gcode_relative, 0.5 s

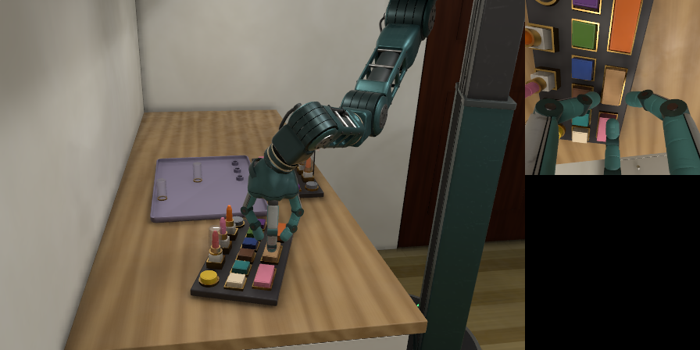R 286 517 65, 0 0 -100, -97 26 0, 38, tips 0 -27 153, 24 14 152, -23 13 153. Base. Camera 90 1280 510, 25 -89 -37, -96 -28 2

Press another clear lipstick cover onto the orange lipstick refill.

G91 G1 X90.1 Y-53.7 Z41.4 A0.1 B0.3 C7.6 S32.1
M100 (thumb) 0.0 1.0 -0.2
M100 (index) -0.7 -0.6 -0.2
M100 (middle) -0.5 0.6 -1.0
